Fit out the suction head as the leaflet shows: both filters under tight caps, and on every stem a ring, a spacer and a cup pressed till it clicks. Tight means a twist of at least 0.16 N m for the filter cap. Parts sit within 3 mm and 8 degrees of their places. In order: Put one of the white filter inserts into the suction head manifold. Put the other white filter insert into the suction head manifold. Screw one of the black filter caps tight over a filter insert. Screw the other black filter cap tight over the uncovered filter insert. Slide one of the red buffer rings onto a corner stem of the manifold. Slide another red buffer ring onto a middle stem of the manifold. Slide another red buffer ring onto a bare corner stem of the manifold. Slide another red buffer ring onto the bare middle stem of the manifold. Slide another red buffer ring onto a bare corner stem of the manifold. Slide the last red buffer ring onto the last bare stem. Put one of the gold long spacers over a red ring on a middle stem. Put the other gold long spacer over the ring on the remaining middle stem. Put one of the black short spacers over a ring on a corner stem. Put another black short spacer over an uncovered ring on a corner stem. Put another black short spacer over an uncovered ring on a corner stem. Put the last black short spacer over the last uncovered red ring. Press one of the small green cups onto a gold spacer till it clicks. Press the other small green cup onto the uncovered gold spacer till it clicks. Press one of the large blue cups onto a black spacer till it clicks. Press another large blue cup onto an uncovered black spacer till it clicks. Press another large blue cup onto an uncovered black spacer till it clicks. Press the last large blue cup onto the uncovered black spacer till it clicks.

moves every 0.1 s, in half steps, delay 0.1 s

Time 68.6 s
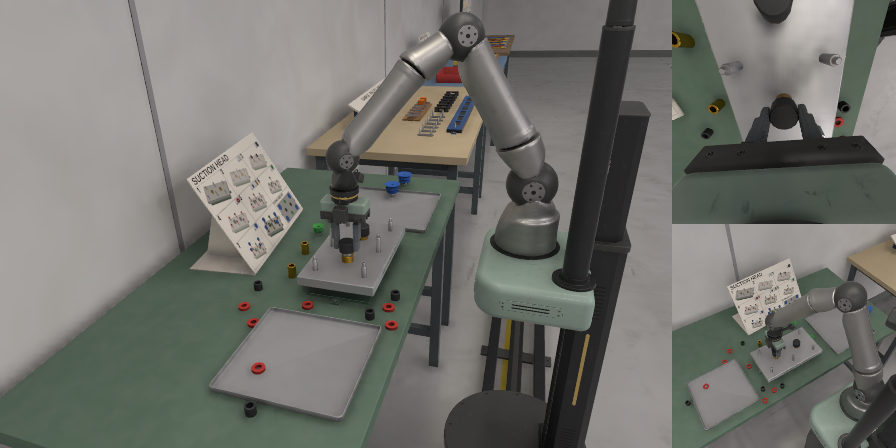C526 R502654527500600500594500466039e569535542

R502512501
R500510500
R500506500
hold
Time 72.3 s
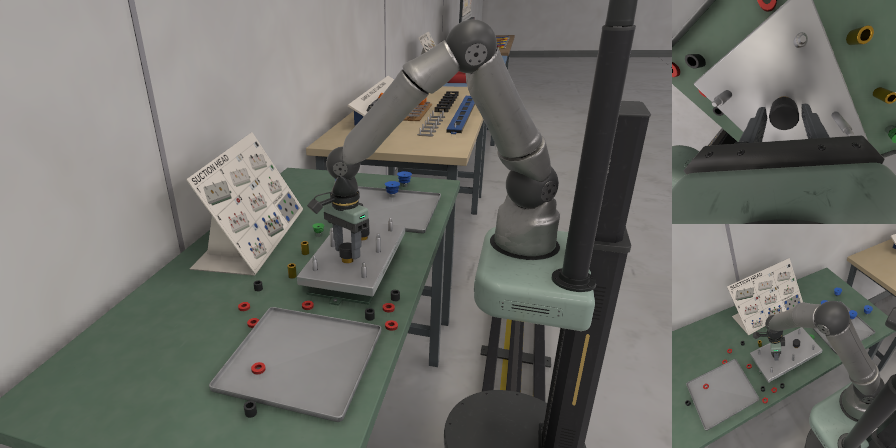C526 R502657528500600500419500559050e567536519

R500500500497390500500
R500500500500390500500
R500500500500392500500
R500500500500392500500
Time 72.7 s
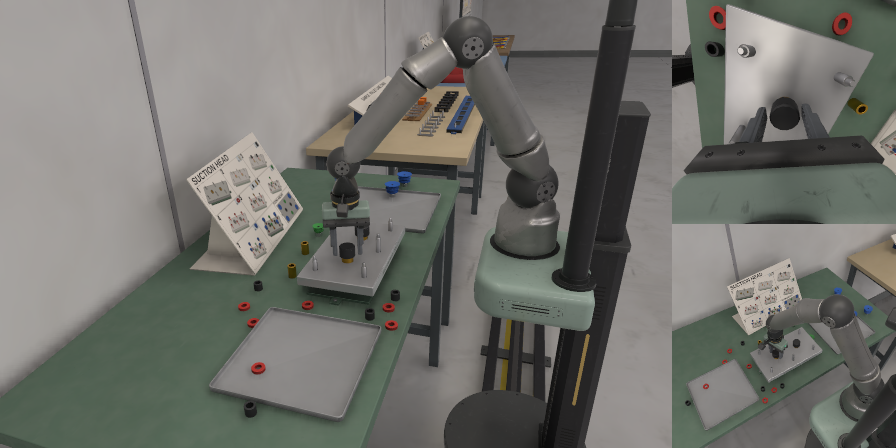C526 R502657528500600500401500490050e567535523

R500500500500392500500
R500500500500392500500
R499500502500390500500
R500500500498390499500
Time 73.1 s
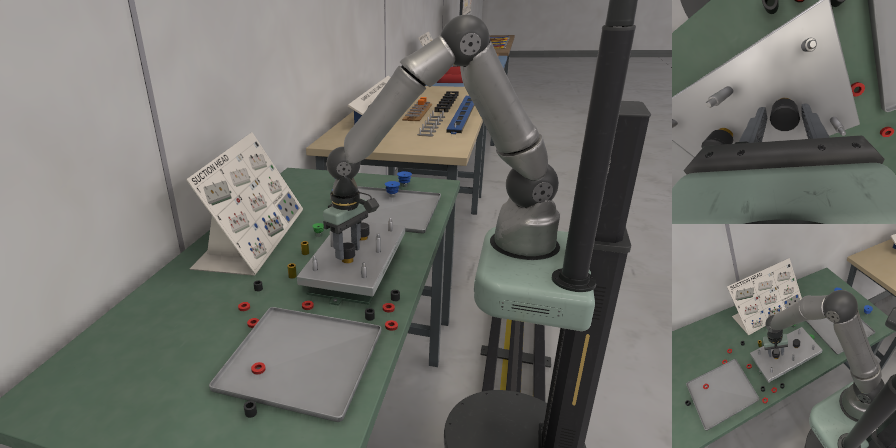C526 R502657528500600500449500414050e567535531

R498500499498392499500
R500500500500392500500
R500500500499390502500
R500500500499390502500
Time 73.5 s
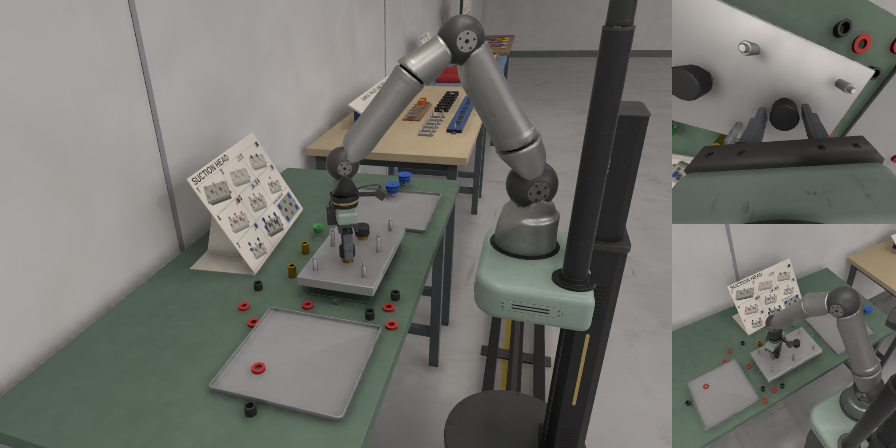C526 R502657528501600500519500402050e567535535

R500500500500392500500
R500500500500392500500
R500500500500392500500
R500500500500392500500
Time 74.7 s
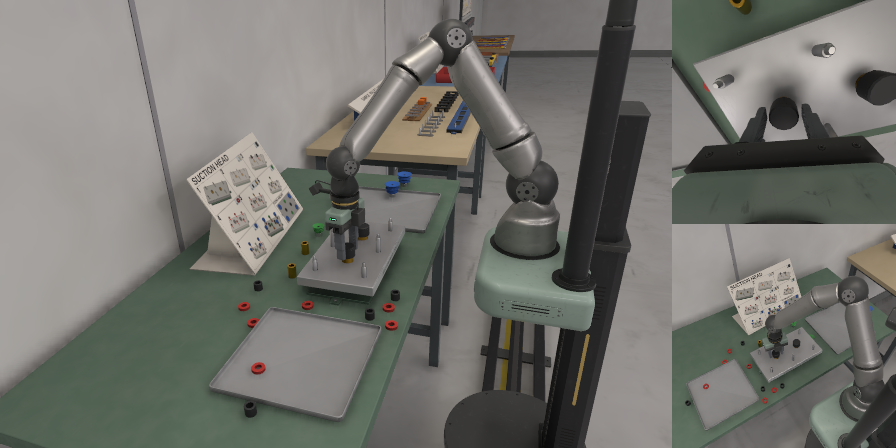C526 R502657528500600500544500590050e565539555

R500500500500480500500
R500500500500494500500
hold
R501500498500500500460
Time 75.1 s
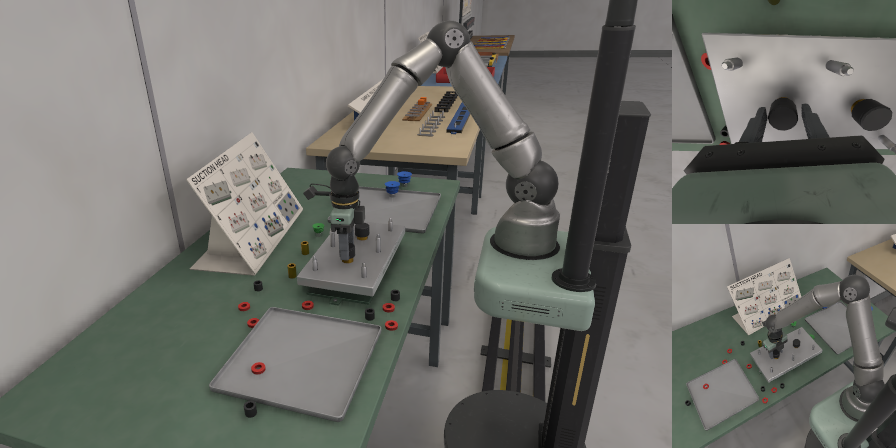C526 R502657528500600500523500597050e565540557

R500500500500500500460
R500500500500500500460
hold
hold
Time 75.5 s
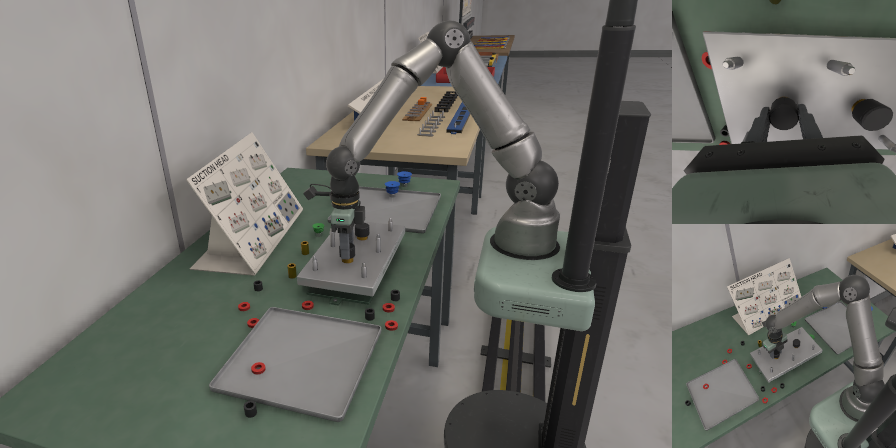C526 R502657528500600500523500597039e565540557

hold
R499500502500532500500
R499500502500566500500
R500500503500588500500
R500500503500602500500
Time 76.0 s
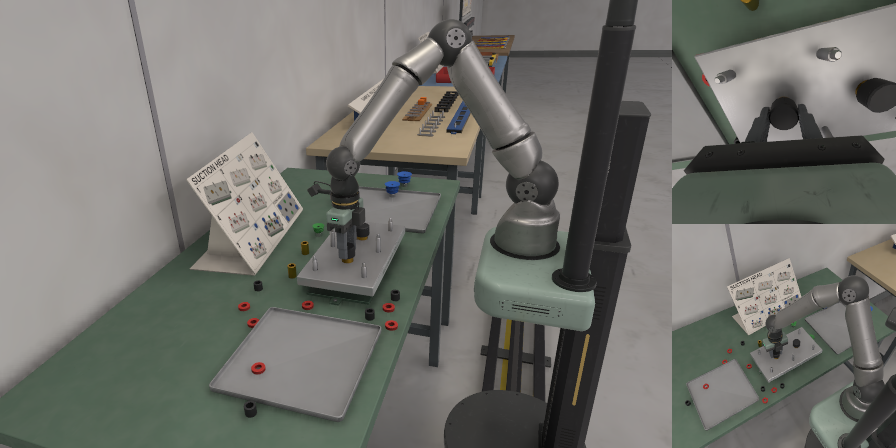C526 R502657527500600499561500580039e565538553

R500500503501608498500
R500500503501610498500
R500500503501610498500
R500500503501608498500
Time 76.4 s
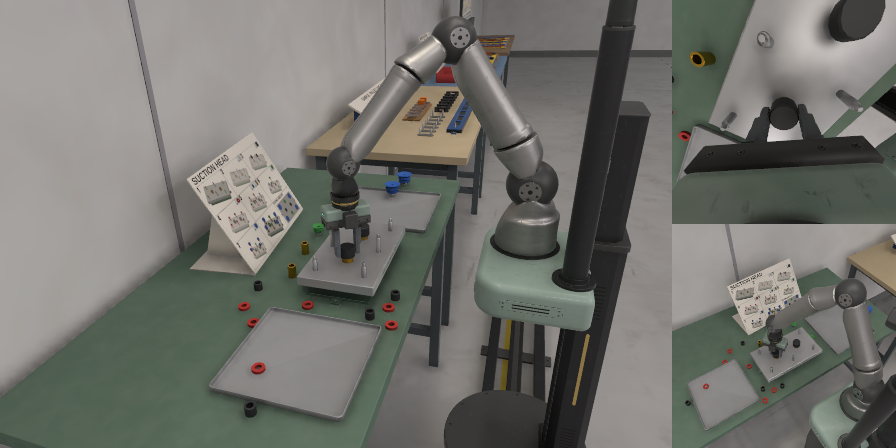C526 R502657527500600499598500520039e566537548

R500500503501608498500
R502500504501610498500
R503500502501610498500
R503500502501610498500
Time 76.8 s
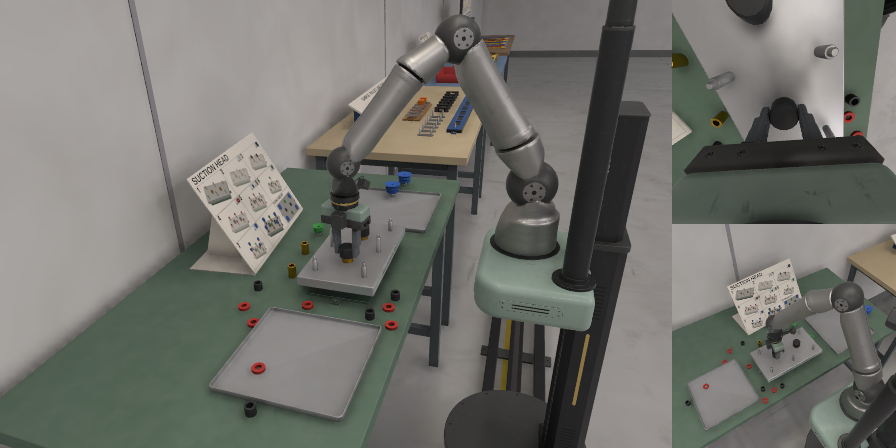C526 R502657527500600500582500442039e567536541

R503500502500610497500
R503502502500610497500
R503500502500610497500
R503500502500608497500
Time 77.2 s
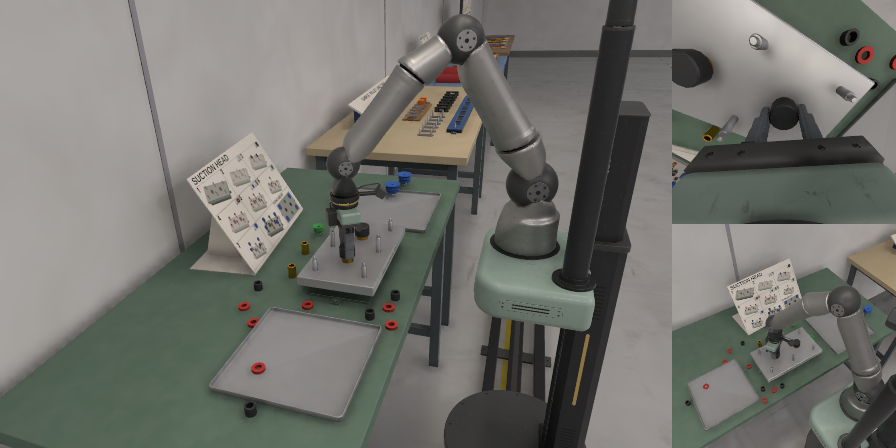C526 R502657528500600500512500401039e567535535

R503502502498608499500
R503502500498610499500
R503502500498610499500
R503502500500608500500
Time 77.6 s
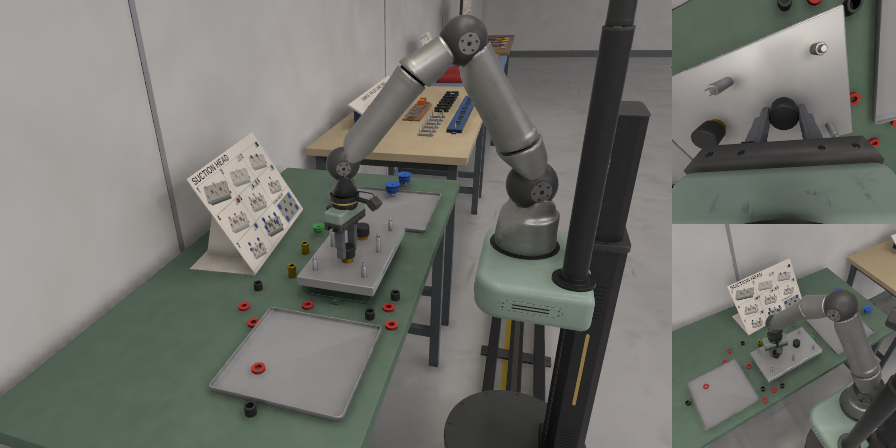C526 R502657528500600500436500423039e567535530

R503502500500608500500
R503502500498610499500
R503502500500610500500
R503502500500608500500
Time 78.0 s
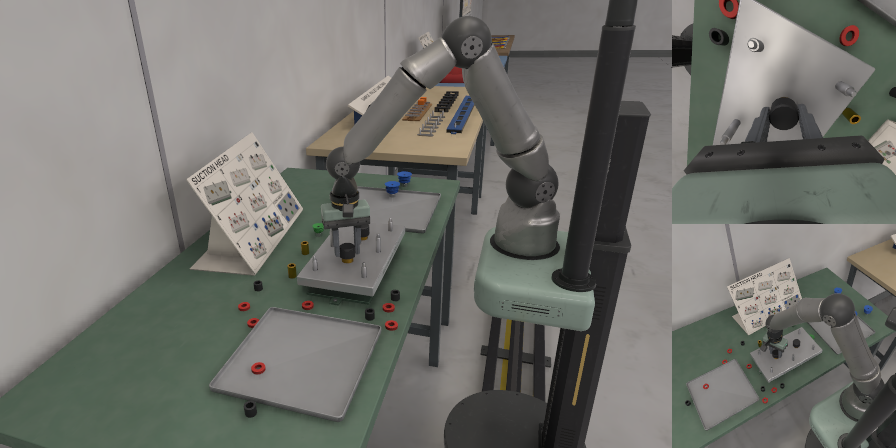C526 R502657528500600500400500495039e567535524

R503502500500608500500
R500502500501608498500
R500502500501608498500
R500502500500602500500
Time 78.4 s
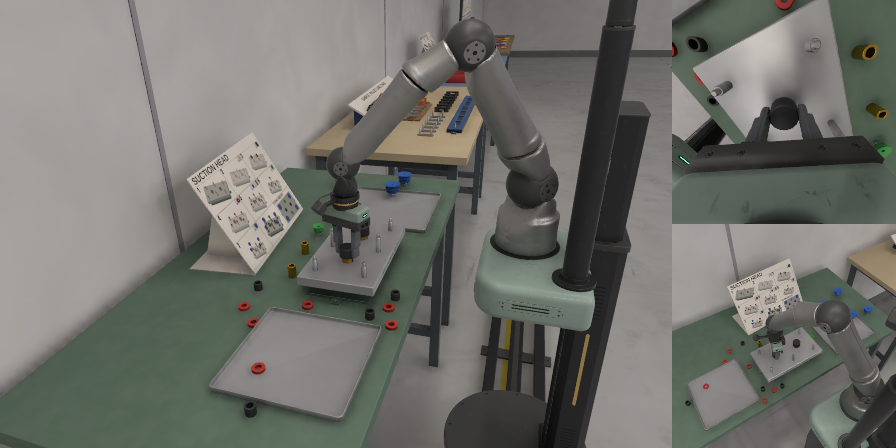C526 R502657528500600500428500570039e567536518

R500502500500576500500
R500500500500548500514
R500500500500522500511
hold
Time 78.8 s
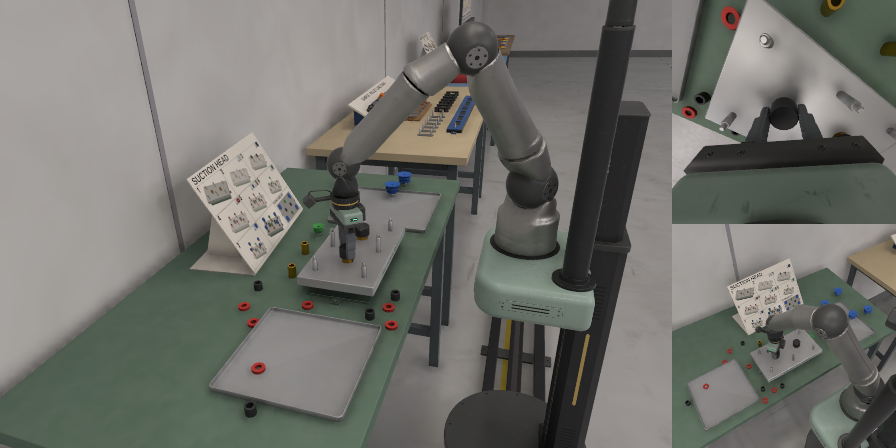C526 R502657528500600500471500596052e568537513

hold
R500500500500494500500
R500500500500470500500
R500500500500440500500
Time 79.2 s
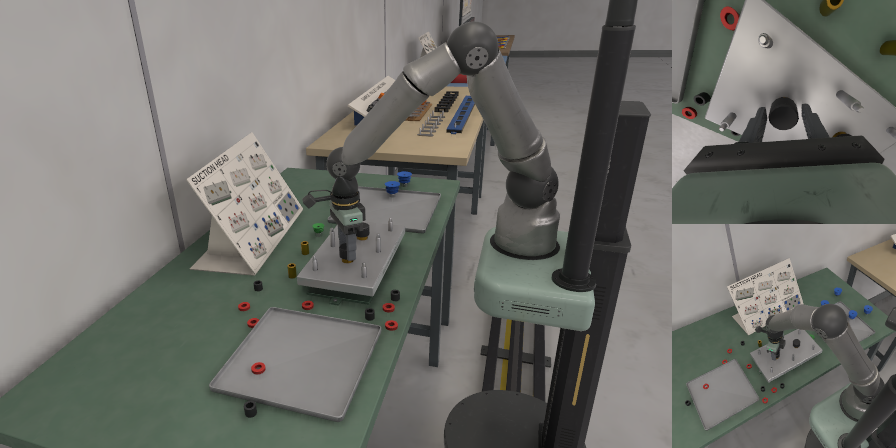C526 R502657528500600500467500595050e567537513

R500500500500414500500
R500500500500398500500
R500500500498392499500
R500500500498392499500
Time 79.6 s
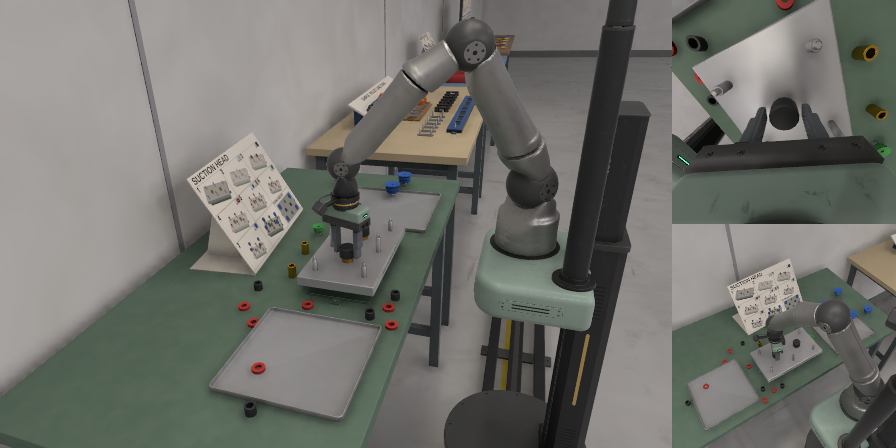C526 R502657528500600500410500544050e567536520

R500500500500390500500
R500500500500390500500
R500500500500392500500
R499500502499392502500
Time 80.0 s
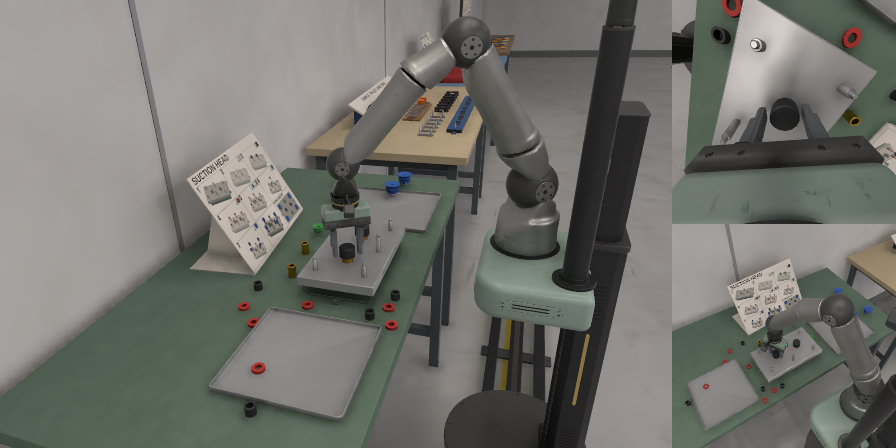C526 R502657528501600500404501473050e567535524

R500500500499390502500
R500500500500390500500
R500500500501392498500
R502500501500392500500
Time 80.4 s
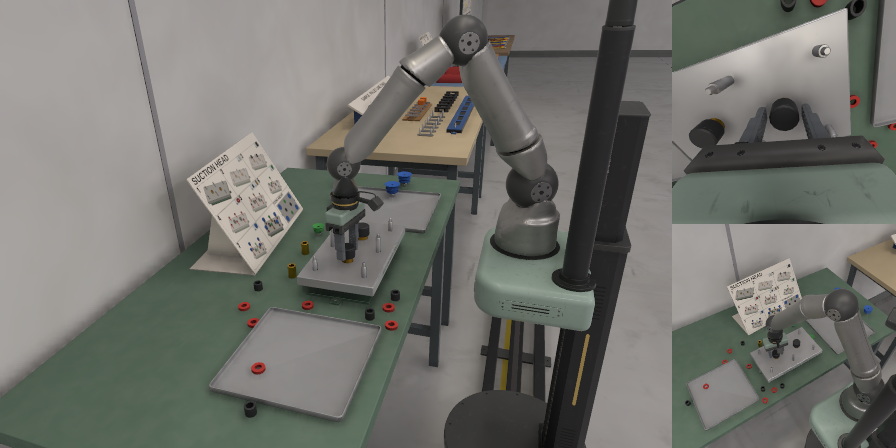C526 R502657528500600500456500410050e567535530

R500500500498392499500
R500500500500392500500
R500500500500390500500
R500500500500390500500
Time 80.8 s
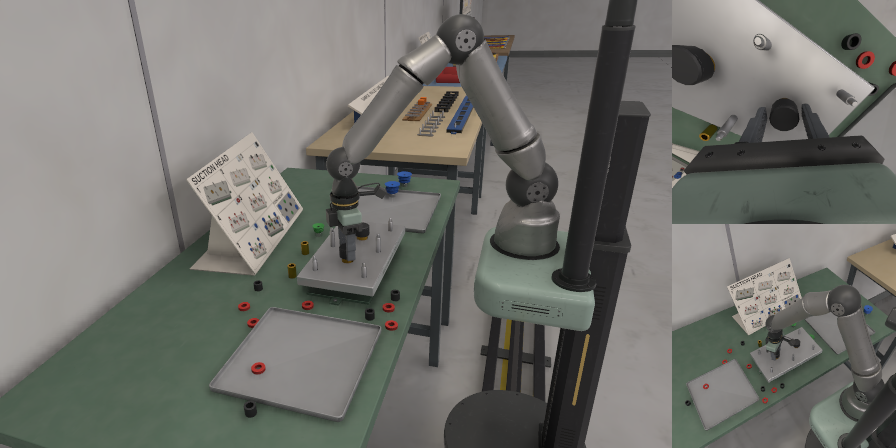C526 R502657528500600500537500407050e567535536

R500500500500392500500
R500500500500392500500
R500500500498392499500
R500500500498392499500
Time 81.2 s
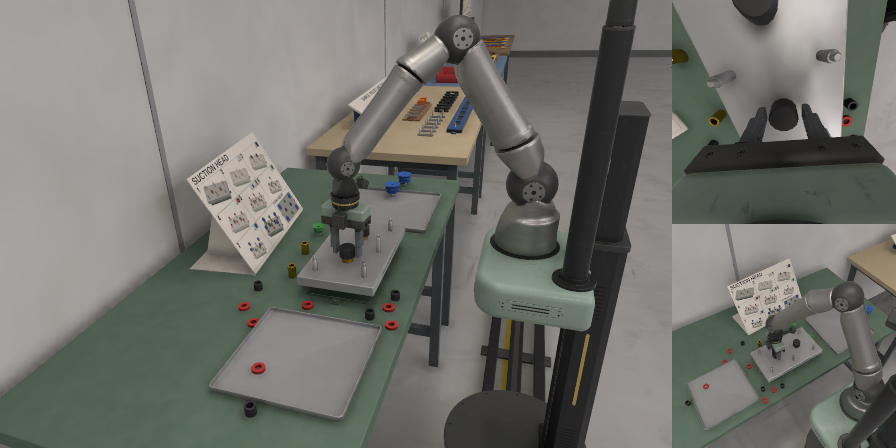C526 R502657528500600500594500465050e566536542

R500500500500390500500
R500500500499390502500
R500502500499392502500e498506526
R500500500500392500500
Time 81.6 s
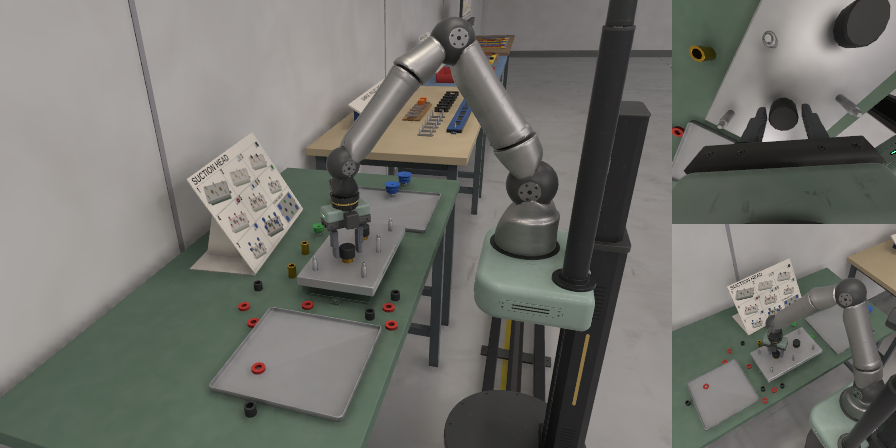C526 R502657528500600500589500546050e566537549

R501500498500390500500
R499500502500396500500
R499500502500424500500
R500500500500454500500
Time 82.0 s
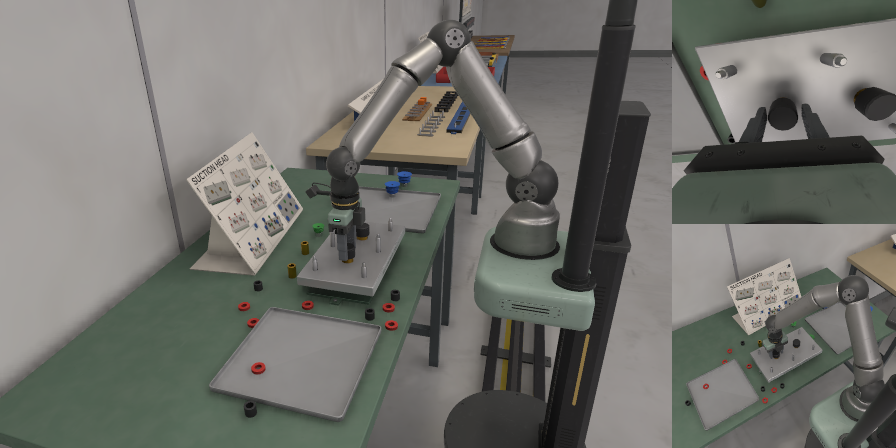C526 R502657528500600500530500595050e565539555

R500500500500478500500
hold
hold
R500500500500502500460
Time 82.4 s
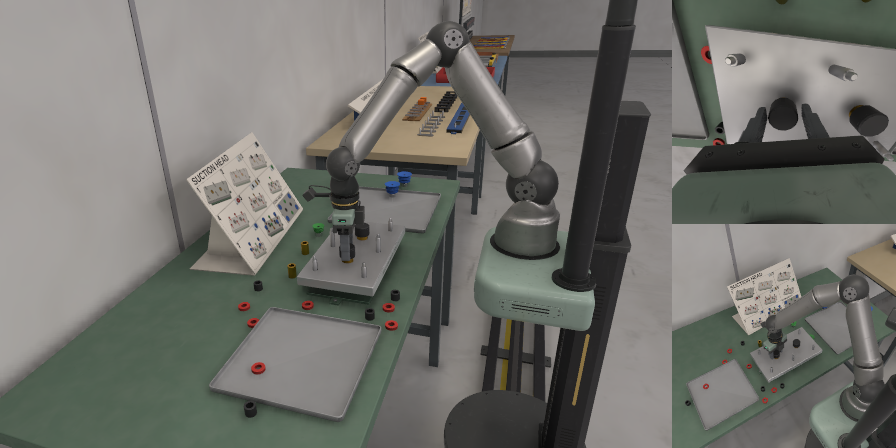C526 R502657528500600500516500599050e565540558

R500500500500502500460
R500500500500500500460
hold
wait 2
R502500501500532500500
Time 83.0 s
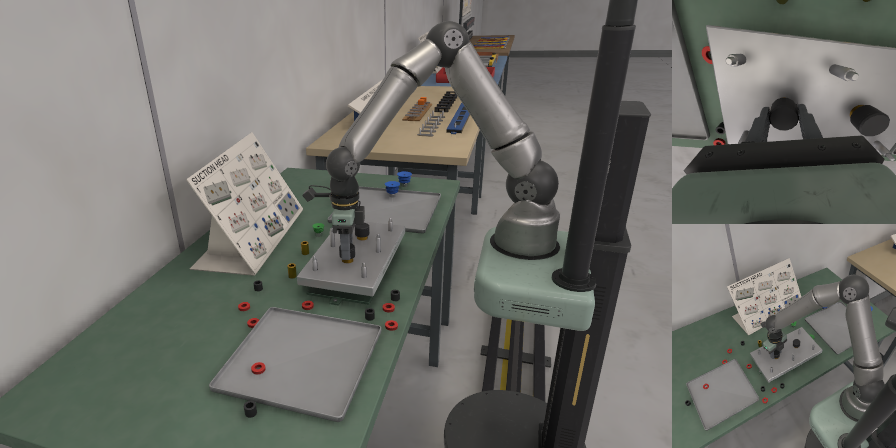C526 R502657528500600500516500599039e565540558

R502500501500564500500
R502500501500588500500
R502500501500604500500
R502502501500610500500
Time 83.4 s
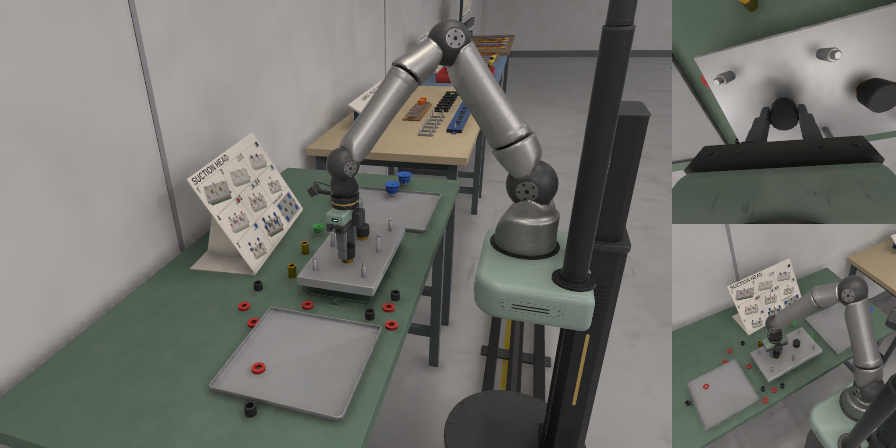C526 R502657528500600500555500584039e565539554

R502502501500610500500
R502500501500610500500
R502500501500610500500
R502502501500610500500
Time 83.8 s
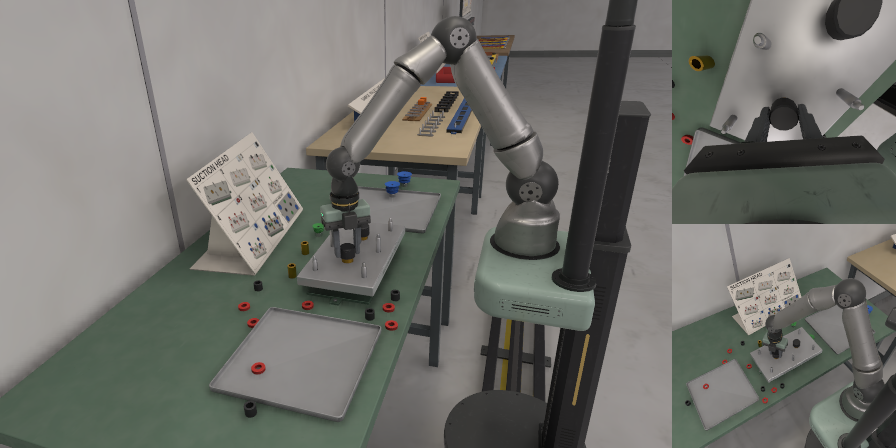C526 R502657528500600500599500516039e566537546

R502500501500610500500
R502500501500610500500
R502502501501610498500
R502502501501608498500
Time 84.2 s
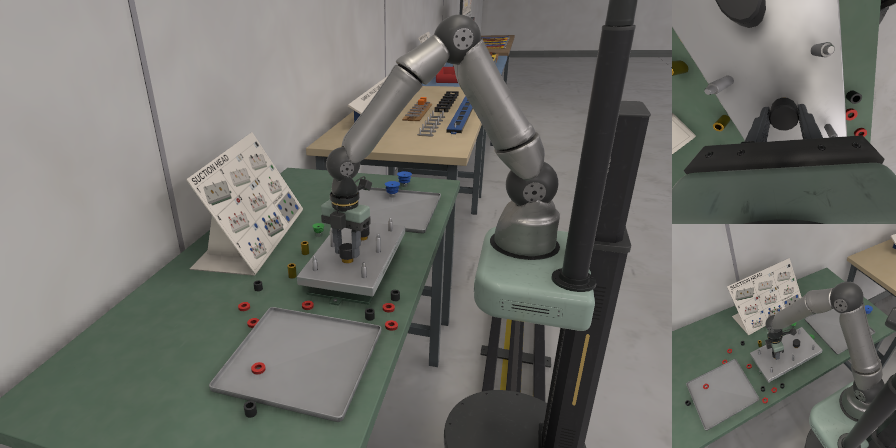C526 R502657528500600500571500430039e566535538

R502502501500608500500
R502502501500610500500
R502502501501610498500
R502502501501610498500
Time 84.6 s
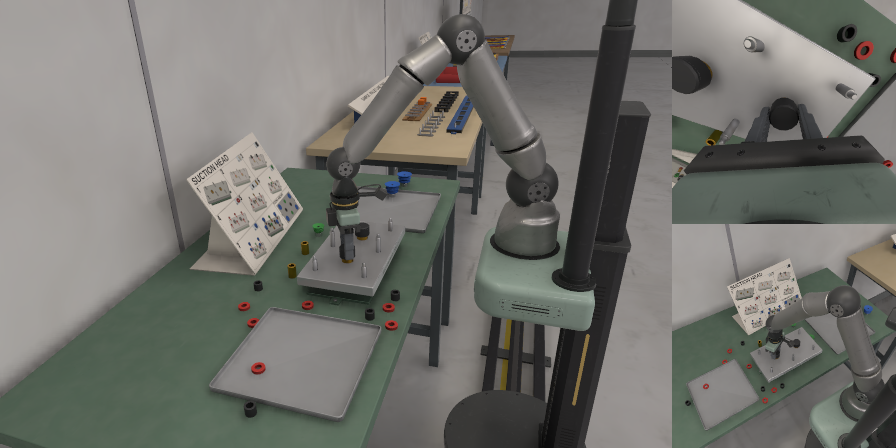C526 R502657528500600500507500400039e567535534

R502502501500608500500
R502502501501608498500
R502502501500608497500
R502502501500610500500
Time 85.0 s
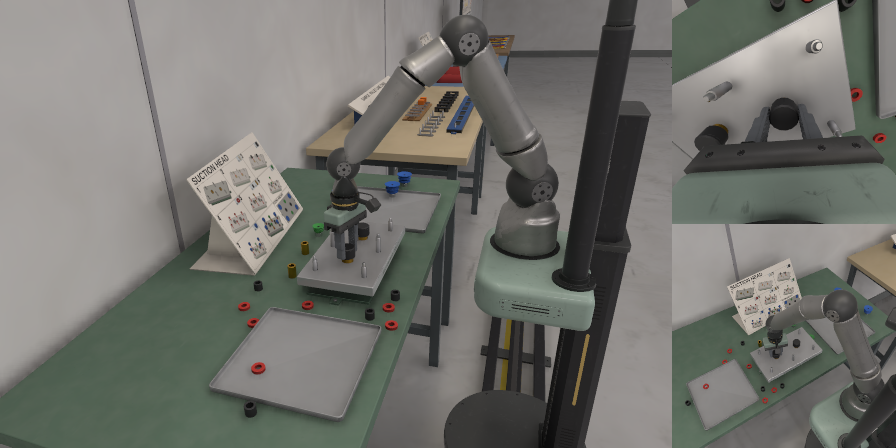C526 R502657528500600500431500428039e567535528

R502502501501610498500
R502502501500608497500
R502502501501608498500
R502502501501608498500
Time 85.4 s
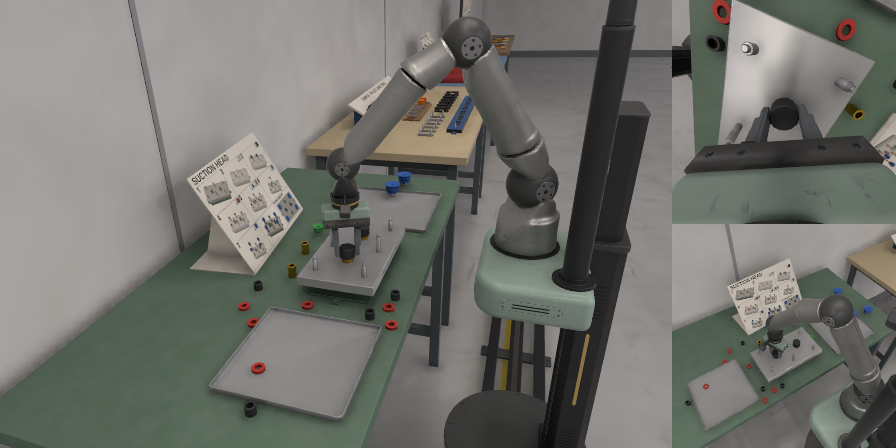C526 R502657528500600500400500503039e567536523

R502502501501608498500
R502502501501608498500
R502502501500604497500
R502502501500578497500
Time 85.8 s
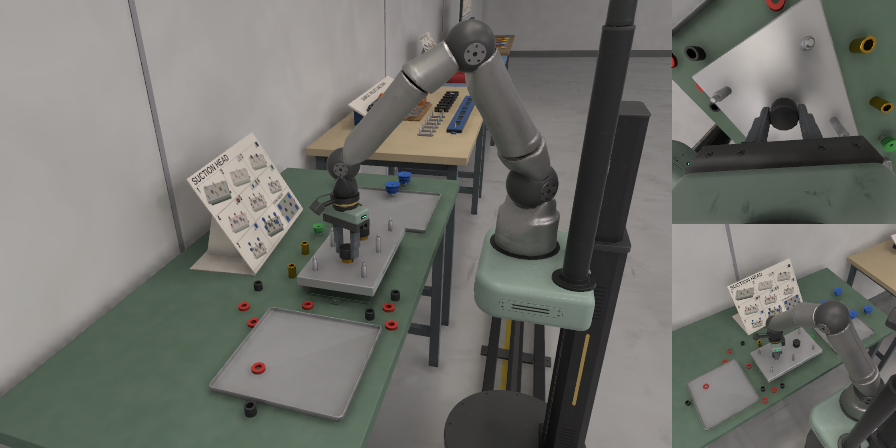C526 R502657528500600500435500576039e567537516

R502502501498546499514
R502500501500522500511
hold
hold
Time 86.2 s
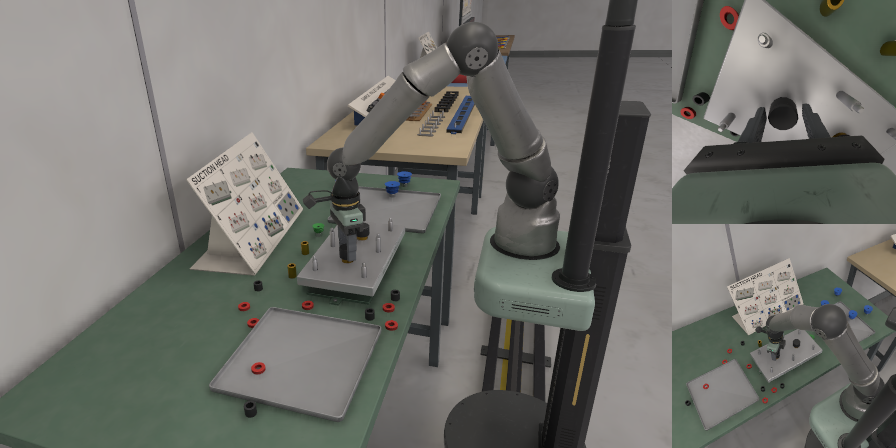C526 R502657528500600500471500596050e567537513

R500500500498494499500
R500500500498468499500
R500500500500438500500
R500500500500414500500
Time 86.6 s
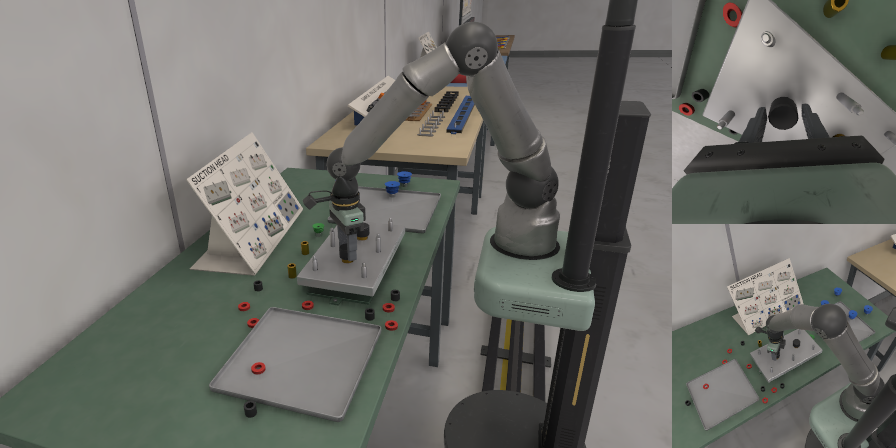C526 R502657528500600499455501589050e567537515

R500500500500398500500
R498500499500392500500
R501500498500392500500
R500500500500392500500
